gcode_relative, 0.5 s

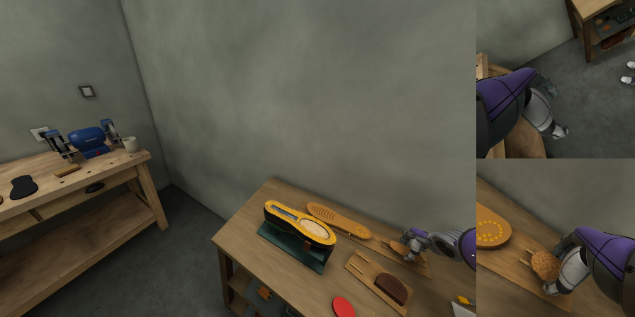R 359 -680 40, 0 0 -100, 72 -69 0, 50, tips 15 12 124, 24 77 125, 6 76 125, -10 40 61. L 339 545 318, -36 23 -90, -76 49 43, 60, tips 15 -9 124, 24 -84 125, 7 -84 125, -10 -40 66. Base. Camera 107 -11 647, 85 -10 -52, -12 -99 0

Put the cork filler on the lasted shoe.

T1 G91 G1 X14.2 Y86.2 Z54.8 A0.4 B0.0 C0.5 S34.9
T1 M100 (ring) 0.0 1.1 -2.6
